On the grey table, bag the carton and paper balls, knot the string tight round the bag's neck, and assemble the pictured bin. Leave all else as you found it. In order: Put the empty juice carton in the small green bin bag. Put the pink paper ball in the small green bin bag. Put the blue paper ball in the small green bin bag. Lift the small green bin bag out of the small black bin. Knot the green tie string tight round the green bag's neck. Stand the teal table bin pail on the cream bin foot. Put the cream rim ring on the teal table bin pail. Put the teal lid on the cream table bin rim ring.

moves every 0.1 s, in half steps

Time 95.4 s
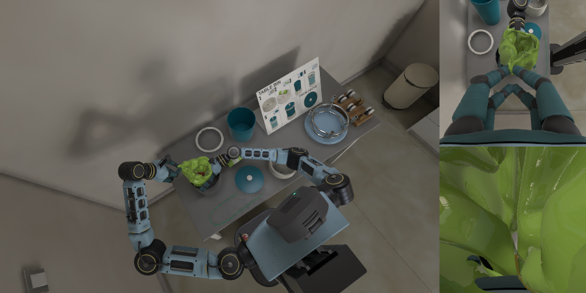C566 R444776328416514448448500585112t519434631i519566631m481566631r481434631e567769347 L430731324542587527552500415000t518506633i519491633m481495632r481504632e419718242

hold
hold
hold
hold
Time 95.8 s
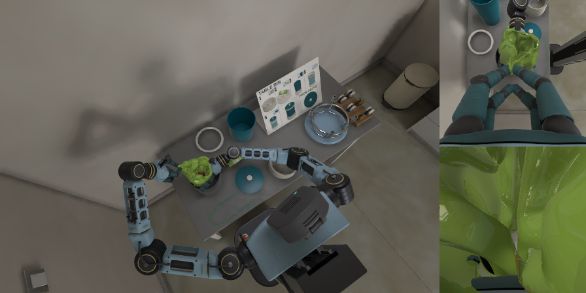C566 R444776328416514448448500585112t519434631i519566631m481566631r481434631e567769347 L430731324542587527552500415000t518506633i519491633m481495632r481504632e419718242

hold
hold
L504498499
hold
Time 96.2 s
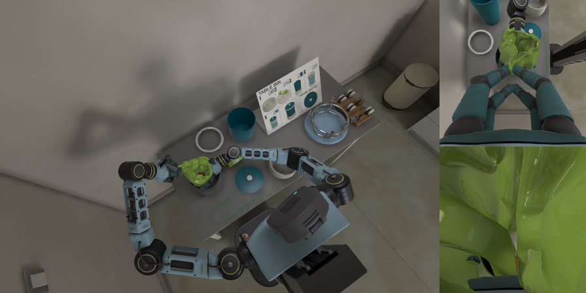C566 R444776329416514448448500585112t519434631i519566631m481566631r481434631e567769347 L430731324542587527552501415000t518506633i519491633m481495632r481504632e419718242

hold
hold
hold
hold
hold
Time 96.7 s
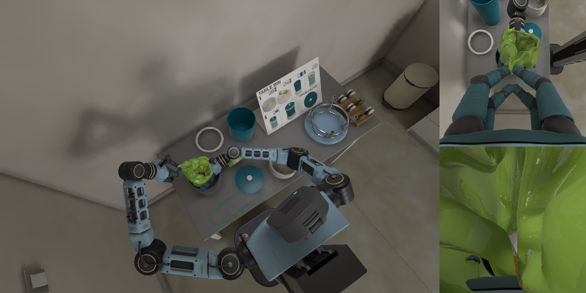C566 R444776329416514448448500585112t519434631i519566631m481566631r481434631e567769347 L430731324542587527552501415000t518506633i519491633m481495632r481504632e419718242

hold
hold
hold
hold
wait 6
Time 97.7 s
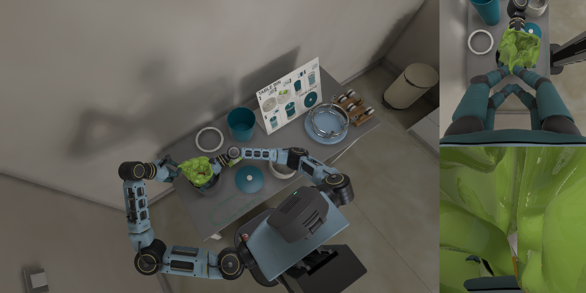C566 R444776329416514448448500585112t519434631i519566631m481566631r481434631e567769347 L430731324542587527552501415000t518506633i519491633m481495632r481504632e419718242

hold
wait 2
R499492498t500505500i500495500m500495500r500505500 L506502500t500471481i500541470m500536472r500464472
R494486495 L509504502t500474484i500537475m500532477r500468477
R490482495 L509506503t500476486i500534478m500530480r500471480
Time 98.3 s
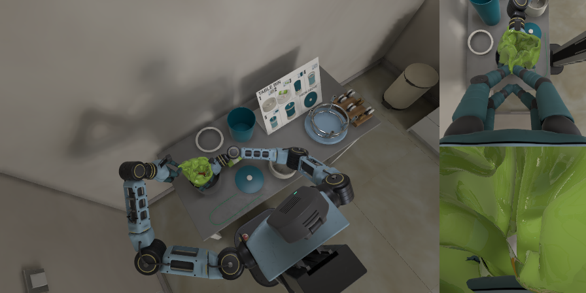C566 R443775328416514448448500585108t519438631i519562632m481563631r481438632e566769347 L430732324542587527552501415000t518506633i519491633m481495632r481505632e419719242

R489482493t500504500i500496500m500496500r500504500 L509506503t500478487i500532480m500528482r500473482
R490482495t500504500i500496500m500496500r500504500 L509508503t500479489i500531482m500526484r500474484
R490482495t500504500i500496500m500496500 L511508503t500480489i500529483m500525485r500475485
R490480495t500504500i500496500m500496500r500503500 L511508501t500480490i500528484m500524486r500476486
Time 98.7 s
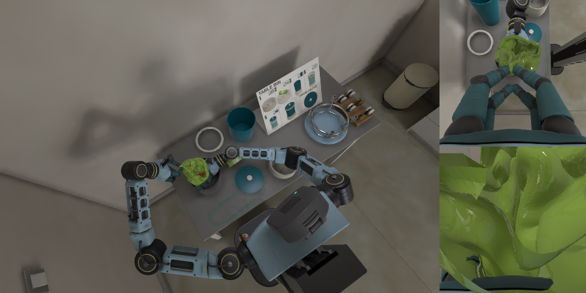C566 R441772327416514448448500585099t519443631i519558632m481558631r481442632e564767348 L431733325542587527552501415000t518506633i519491633m481495632r481505632e419719242

R489480493502498499500t500504500i500496500m500496500r500503500 L511506501t500481490
R489480493t500504500m500496500r500503500 L509506503i500527485m500523486r500477486
R490480495t500504500i500497500m500496500r500503500 L509506503m500523487r500477487
R490480495t500504500i500497500m500496500r500503500 L509508503
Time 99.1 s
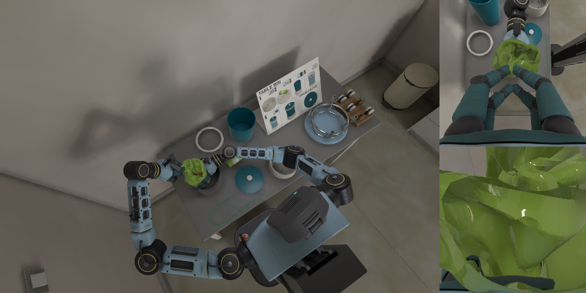C566 R439769326416514447447500585090t519448631i519554632m481553631r481446632e561765348 L433735326542587527552501415000t518506633i519491633m481495632r481505632e419720242

R490482495t500504500i500497500m500496500 L511508503500498500500t500482491m500522487r500478487
R491482492t500504500i500497500m500496500r500503500 L511508503i500527486
R489482493t500504500i500497500m500496500 L511506503
R490480495t500504500i500497500m500496500r500503500 L509506503i500526486
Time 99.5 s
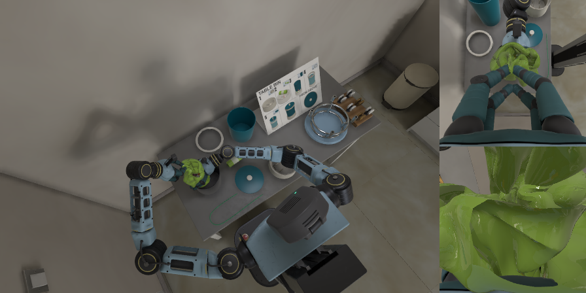C566 R437766325416514447447500585083t519452631i519551632m481550631r481448632e559764348 L434736326542587527553500415000t518506633i519491633m481495632r481505632e419720242

R490482495t500504500i500497500m500496500r500503500 L509506503
R494486495t500504500i500496500m500496500
Rt500504500m500496500r500503500 L506502500
Rt500504500i500496500m500496500r500503500
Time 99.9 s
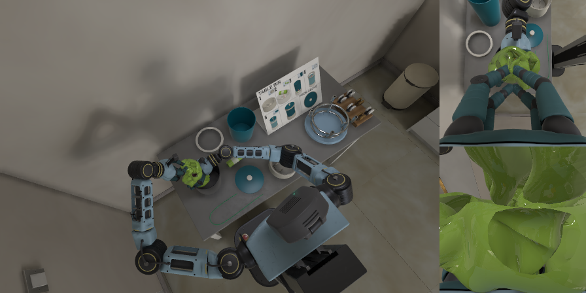C566 R435764325416514447447500585075t519457631i519547632m481545631r481451632e557762348 L435737327542587527553500415000t518505632i519491633m481495632r481505632e419721242

R504498499t500504500i500496500m500496500
Rt500504500m500496500r500503500
Rt500504500i500496500m500496500r500503500
Rt500505500i500496500m500496500r500503500
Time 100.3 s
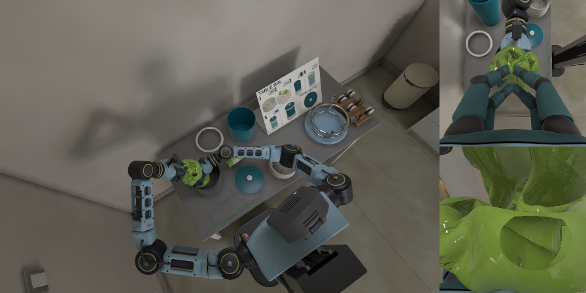C566 R435764325416514447447500585065t519462631i519543632m481541631r481454632e557762348 L435737327542586527553500415000t518506633i519491633m481495632r481505632e419721242

Rt500505500m500495500r500503500
Rt500505500i500496500m500495500r500503500
Rt500505500i500496500m500495500r500504500
Rt500505500i500496500m500495500 L504498499498500501500
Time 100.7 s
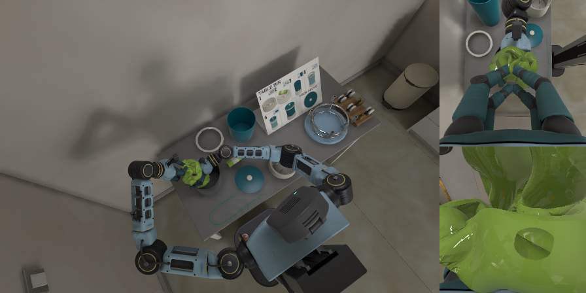C566 R435764325416514447447500585055t519468631i519539632m481536631r481458632e557762348 L435737327542586527553500415000t518505632i519491633m481495632r481505632e419721242

Rt500505500i500495500m500495500r500504500
Rt500506500m500495500r500504500
Rt500506500i500495500m500495500r500504500
Rt500506500i500495500m500495500r500504500
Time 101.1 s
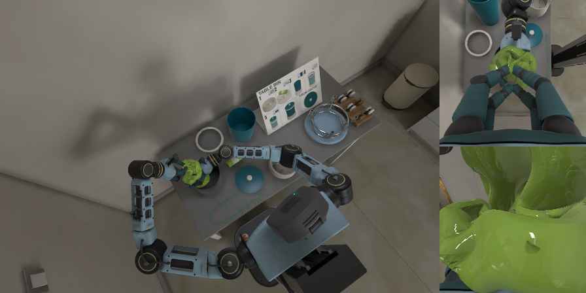C566 R435764325416514447447500585045t519474631i519535632m481531631r481461632e557762348 L435737327542587526553500415000t518505632i519490633m481495632r481505632e419721243

Rt500506500i500495500m500494500r500504500
Rt500506500i500495500m500494500r500505500 L502500499
Rt500506500i500494500m500494500r500505500
Rt500506500i500494500m500494500r500505500
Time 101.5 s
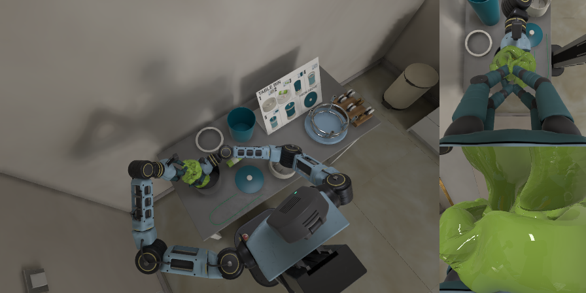C566 R435764325416514447447500585031t519482631i519529632m481524631r481467632e557762348 L435737327542587526553500415000t518505632i519490633m481495632r481505632e419721243

Rt500506500i500494500m500494500r500506500
Rt500506500i500494500m500494500r500506500 L504498499
Rt500506500i500494500m500494500r500506500
Rt500506500i500494500m500494500r500506500
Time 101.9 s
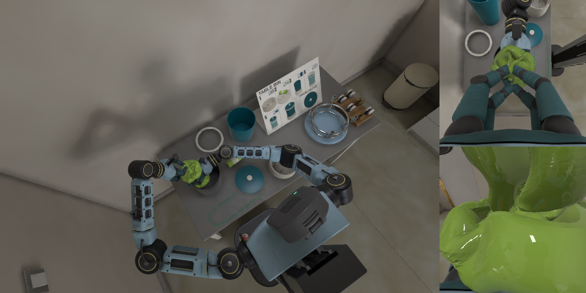C566 R435764325416514447447500585017t519489632i519522632m481517631r481473632e557762348 L435737327542587526553500415000t518505632i519490633m481495632r481505632e419721243

Rt500506499i500494499m500494499r500507499
Rt500506499i500494499m500494499r500507499
Rt500506500i500494500m500494500r500506500
Ri500495500r500505500
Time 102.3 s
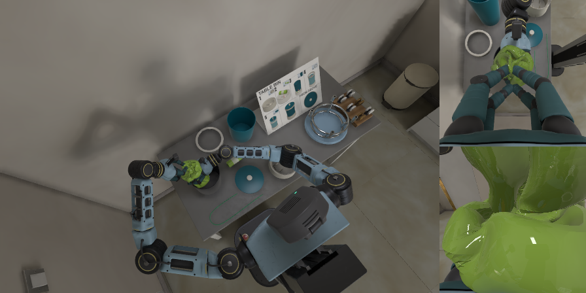C566 R435764325416514447447500585004t519496631i519516631m481512631r481479631e557762348 L435737327542587526553500415000t518505632i519490633m481495632r481505632e419721243

Rt500504500i500495500m500496500r500505500
Rt500502500i500495500m500495500r500506500
Ri500494500m500495500r500505500
Ri500494500m500495500r500505500
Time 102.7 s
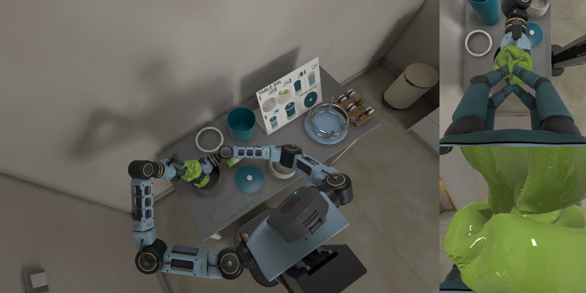C566 R435764325416514447447500585000t519498632i519512632m481506631r481486631e557762348 L435737327542587526553500415000t518505632i519490633m481495632r481505632e419721243

Ri500493499m500495500r500505500
Ri500492499m500496500r500505500
Ri500491499r500506500
Ri500491498r500506499 Lt500485492i500522489m500521488r500479488
